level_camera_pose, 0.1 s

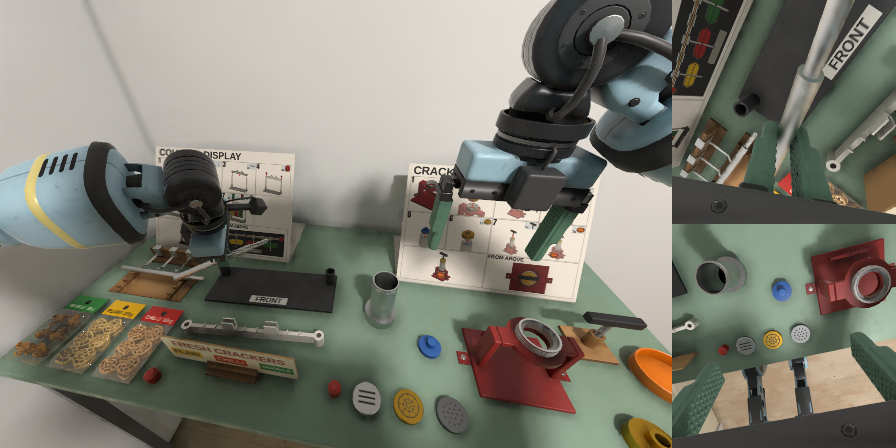R 187 199 232, 0 100 0, 99 0 -17, 110. L -236 354 368, -14 96 25, 19 28 -94, 13. Base. Camera 493, 0 59 81, 100 0 0
R547550308500600500599500483110 L441588342486596525519528406013 B500500500

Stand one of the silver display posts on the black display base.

L455581342502595531537528411000
